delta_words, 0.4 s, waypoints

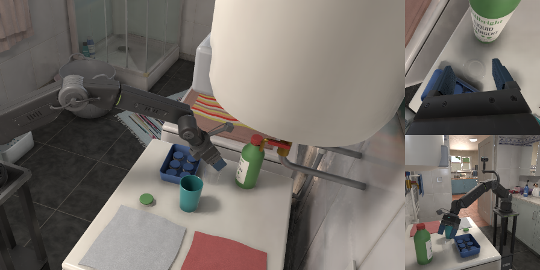R 129 731 860, 55 79 27, 44 0 -90, 74. Camera 837, 7 60 80, 99 -12 0

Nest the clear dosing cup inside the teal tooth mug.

R right 10 down 47 away 7 tipaway 0
